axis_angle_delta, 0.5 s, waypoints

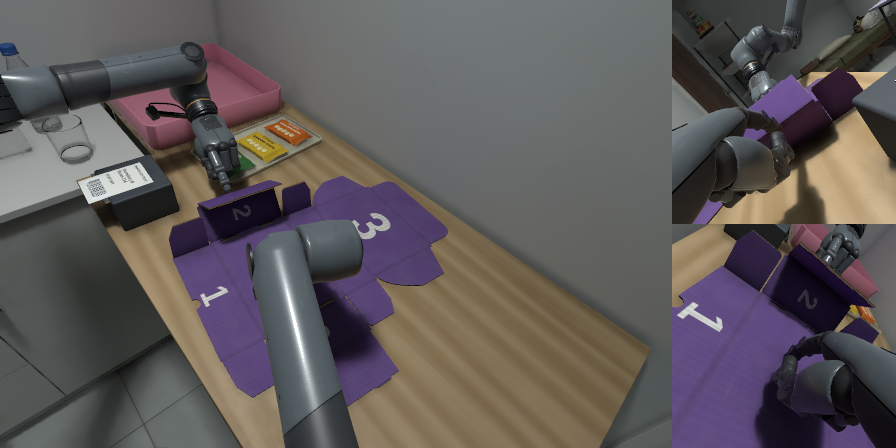R 504 12 13, 0 -1 -100, 34 94 -1, 0, tips 36 77 95, 30 110 120, 6 40 65, -13 38 59. L 557 294 43, -8 -37 -92, 14 91 -38, 0, tips 35 -77 94, 30 -117 117, 6 -40 65, -13 -37 59. Base. Camera 258 -290 551, 54 46 -70, 70 -71 8

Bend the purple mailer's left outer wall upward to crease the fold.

right position: -0.1 -0.3 0.8; rotation: -0.91 0.35 -0.21 2.5; gripper: 0.1; thumb: 0.0 0.0 0.0; index: 0.0 -0.3 0.2; middle: 0.0 0.0 0.0; ring: 0.0 0.0 0.0
left position: 1.0 1.6 7.6; rotation: 0.98 -0.18 0.01 16.7; thumb: 0.0 0.1 0.1; index: -0.1 0.7 0.3; middle: 0.0 0.0 0.0; ring: 0.0 -0.1 0.0
base: 0.0 0.0 0.0
